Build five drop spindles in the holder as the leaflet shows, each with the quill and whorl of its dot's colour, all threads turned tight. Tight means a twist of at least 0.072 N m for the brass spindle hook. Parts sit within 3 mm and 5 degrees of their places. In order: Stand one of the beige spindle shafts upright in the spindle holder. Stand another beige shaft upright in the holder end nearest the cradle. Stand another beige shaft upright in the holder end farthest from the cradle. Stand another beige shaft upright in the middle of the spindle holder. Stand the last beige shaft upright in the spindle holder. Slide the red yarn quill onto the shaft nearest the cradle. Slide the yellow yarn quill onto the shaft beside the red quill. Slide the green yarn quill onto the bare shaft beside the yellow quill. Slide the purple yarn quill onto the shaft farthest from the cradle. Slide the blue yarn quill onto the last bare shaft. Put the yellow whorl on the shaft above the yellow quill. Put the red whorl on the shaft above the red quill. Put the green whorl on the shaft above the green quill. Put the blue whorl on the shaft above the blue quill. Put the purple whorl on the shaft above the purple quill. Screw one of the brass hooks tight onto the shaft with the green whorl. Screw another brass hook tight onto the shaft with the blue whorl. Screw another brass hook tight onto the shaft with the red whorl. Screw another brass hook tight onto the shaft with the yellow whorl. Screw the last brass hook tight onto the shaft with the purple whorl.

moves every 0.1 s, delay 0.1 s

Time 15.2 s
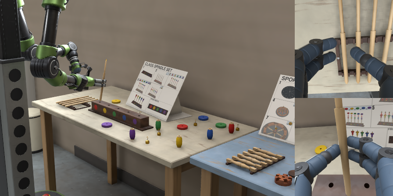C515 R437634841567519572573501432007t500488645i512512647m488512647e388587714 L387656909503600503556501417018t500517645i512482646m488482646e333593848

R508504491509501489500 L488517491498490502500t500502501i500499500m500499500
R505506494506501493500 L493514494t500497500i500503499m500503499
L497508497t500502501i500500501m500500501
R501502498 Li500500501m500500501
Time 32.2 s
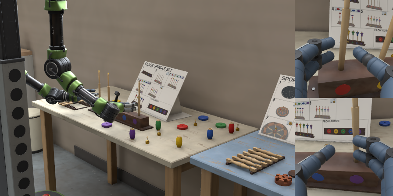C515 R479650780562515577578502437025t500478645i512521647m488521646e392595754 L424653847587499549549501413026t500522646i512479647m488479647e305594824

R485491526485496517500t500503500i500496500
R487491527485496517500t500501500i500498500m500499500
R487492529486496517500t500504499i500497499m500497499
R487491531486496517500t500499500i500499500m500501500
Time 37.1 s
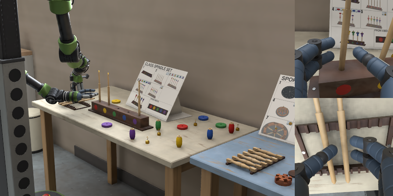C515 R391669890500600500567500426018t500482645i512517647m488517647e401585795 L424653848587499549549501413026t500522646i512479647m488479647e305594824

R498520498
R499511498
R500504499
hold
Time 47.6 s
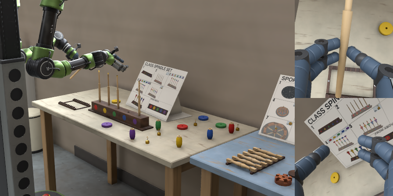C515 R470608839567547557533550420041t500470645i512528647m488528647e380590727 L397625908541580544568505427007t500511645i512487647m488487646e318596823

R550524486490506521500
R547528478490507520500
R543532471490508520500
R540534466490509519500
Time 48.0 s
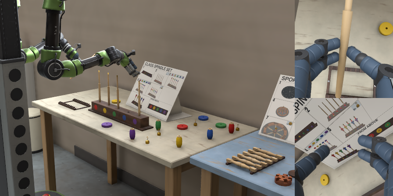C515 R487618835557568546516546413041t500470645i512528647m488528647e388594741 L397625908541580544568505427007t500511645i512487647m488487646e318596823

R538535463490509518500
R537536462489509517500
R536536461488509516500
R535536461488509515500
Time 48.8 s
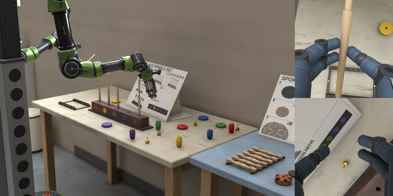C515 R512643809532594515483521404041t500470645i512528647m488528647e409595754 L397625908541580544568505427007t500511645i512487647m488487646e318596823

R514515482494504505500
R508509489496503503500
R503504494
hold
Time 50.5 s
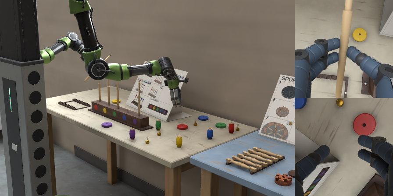C515 R547649787526596507477513404041t500470645i512528647m488528647e443594742 L425625893541580545569505428007t500511645i512487647m488487646e344596809

B517434503
B517436503
B515439502
B514445501
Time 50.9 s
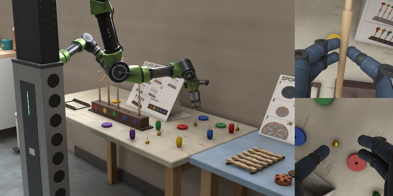C515 R571649775525596507478513403041t500470645i512528647m488528647e468594729 L449625879540580545570505428007t500511645i512487647m488487646e368596795

B513452501
R497498501 B511460502
B508469501
B505480501
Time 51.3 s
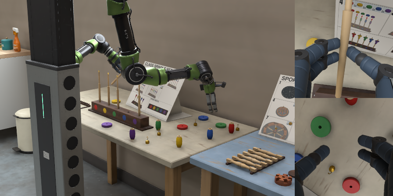C515 R589649766525596507478513403041t500470645i512528647m488528647e486594719 L466625870540580545570506429007t500511645i512487647m488487646e387596784

B502491500
hold
hold
hold
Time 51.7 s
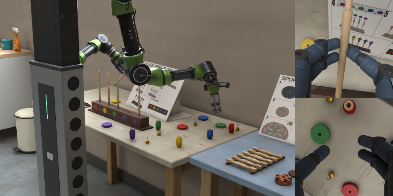C515 R592649764525596507478513403041t500470645i512528647m488528647e491594716 L469625868540580545570505429007t500511645i512487647m488487646e392596782

hold
hold
hold
hold
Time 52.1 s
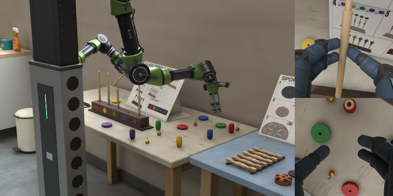C515 R592649764525596507478513403041t500470645i512528647m488528647e491594716 L469625868540580545570505429007t500511645i512487647m488487646e392596782

hold
hold
R509502498499501504500 L505497488501503496500t500493498i500509497m500507497
R522507495497503508500 L513494475502507493500
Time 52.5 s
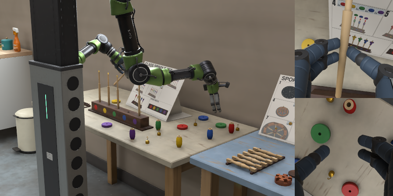C515 R592649764525596507478513403041t500470645i512528647m488528647e491594716 L469625868540580545570505429007t500511645i512487647m488487646e392596782

R537511492495505513500 L522491458503510489500
R543514490494506516500 L528489449504513486500
R544515489493505516500 L530488442505514483500
R538515491494505514500 L529489439506514482500
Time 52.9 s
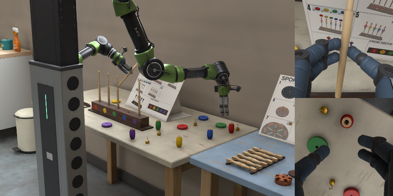C515 R604654762510599500471503404041t500470645i512528647m488528647e507590720 L477621854556572542561500421007t500512646i512488647m488488646e387595776

R525515493496503510500 L525490437507513481500
R513514496498502505500 L522492436508512481500
R503509498499501502500 L517494434509512480500
R500504499 L513498434509511480500
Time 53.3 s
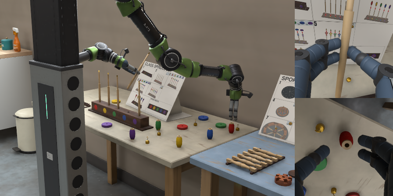C515 R613659760498600495468495405041t500470645i512528647m488528647e526579724 L487618832575554538548496412007t500512646i512488647m488488646e376592767

L504506437509510480500
L494515442510509479500t500491497i500507498
L480525451510508479500
L469532459510507479500
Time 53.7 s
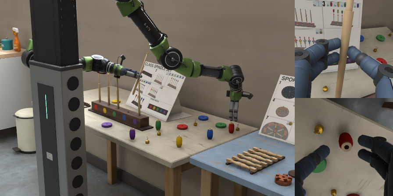C515 R613660759498600495468495406041t500470645i512528647m488528647e528578724 L489620810590529533536496407007t500512646i512488647m488488646e362588765

L462534469509506481500
L461533476508505482500
L469528484506503487500
L480522490504502491500
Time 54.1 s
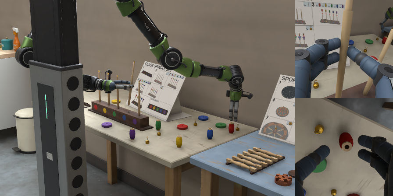C515 R613660759498600495468495406041t500470645i512528647m488528647e528578724 L477631799596506529529499404007t500512646i512488647m488488646e355584763

L490513495
hold
hold
hold
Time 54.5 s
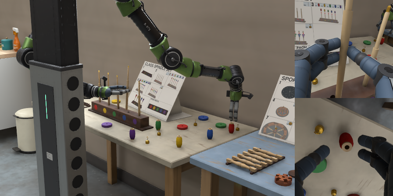C515 R613660759498600495468495406041t500470645i512528647m488528647e528578724 L474636798596500528528500404007t500512646i512488647m488488646e357585762

hold
hold
R499498500
R499498501
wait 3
R495506500500496500500 L501507506500500497500
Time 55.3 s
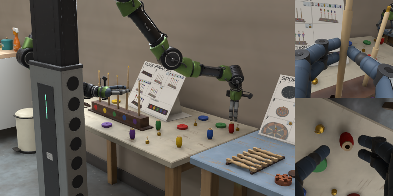C515 R613660760498600495468495406041t500470645i512528647m488528647e528578724 L474636798596500527527500404007t500512646i512488647m488488646e357585761

R491515499500492500500 L502513512500499494500t500491496i500508496m500506498
R489526499500490500500 L502518512
R492532499500492500500t500504500i500496500m500495500 L501519507
R495529500t500512500i500488500m500487500 L500526502500500499500
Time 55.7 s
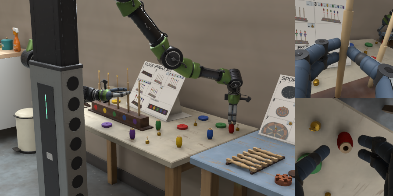C515 R610666760499600495476495403041t500470645i512528647m488528647e528578725 L475640801596495528528499404007t500512646i512488647m488487646e362587762

R496522500t500512500 L499532500
R498511500t500502500i500499500m500498500 L499532500
Rt500505498i500496499m500495498 L499525500
Rt500507497i500494498m500494497 L499515500
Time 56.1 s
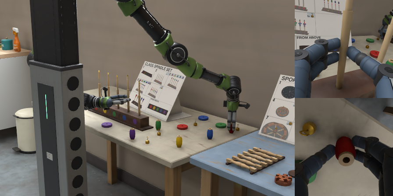C515 R610673760499600495478495403024t500479646i512520647m488519647e533574726 L475650801596494528528498404007t500512646i512488647m488487646e369590766

Rt500510497i500492498m500492498
Rt500508498
hold
Rm500493498
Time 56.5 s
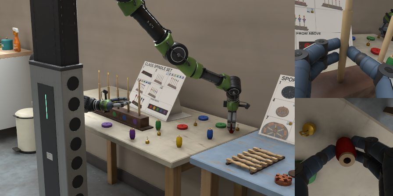C515 R610673760499600495478495403019t500482645i512518646m488517646e534573726 L475653801596494528528498404007t500512646i512488647m488487646e371591768

hold
hold
hold
L498501500
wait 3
R498486501t500511496i500491497m500490496 Lt500496498i500504499m500503499
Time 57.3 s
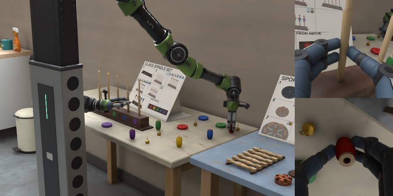C515 R610673759499600495478495403019t500482645i512518646m488517646e534573726 L475653801596494528528498404007t500512646i512488647m488487646e371591768

R495473502500499500500t500513495i500489497m500489496 Lt500499500i500501500m500501500
R482462509500497500500m500488496 Lt500501500i500498500m500498500
R467458515500495500500t500513495 Lt500503500i500497500m500497500
R454461522500493500500 Lt500504500i500496500m500496500
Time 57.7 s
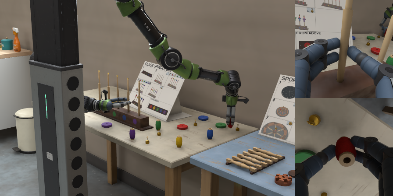C515 R607665761499600495480495402018t500482645i512518646m488516646e527579725 L475653801596495528528498404010t500513646i512486647m488486646e371591768

R447465526500492500500 L497499500t500509500i500493500m500492500
R444470528500492500500 L491500498m500494501
R442473529500492500500 L485500496m500497500
R442475529500491501500 L482501495m500499500
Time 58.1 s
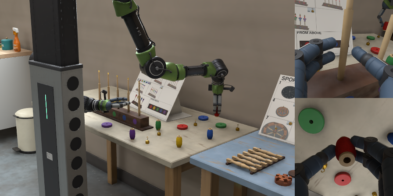C515 R589653770500600495489495401018t500482645i512518646m488516646e509588723 L473653801596495528528498404024t500521646i512480647m488479647e371591768

R442476529500491501500 L485500495
R442477529500491501500 L490500496
R442477530500491501500
R442478530500491500500
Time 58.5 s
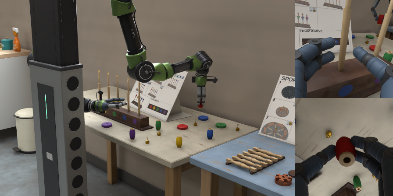C515 R569645780501600495500495400018t500482645i512518646m488516646e495593722 L468653799596494528528498404026t500522646i512479647m488479646e370590763

R442478530501491500500
R442478529501491500500
R442478528501491501500
R442479528500492501500
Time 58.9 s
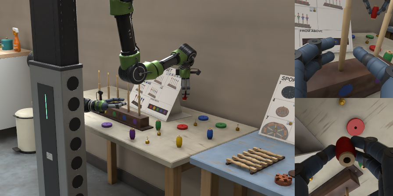C515 R549637790502600495511495401018t500482645i512518646m488516646e486595720 L468653799596494528528498404026t500522646i512479647m488479646e370590763

R442479529500492501500
R442480529500491501500
R442479529500491501500
R442480530501491501500
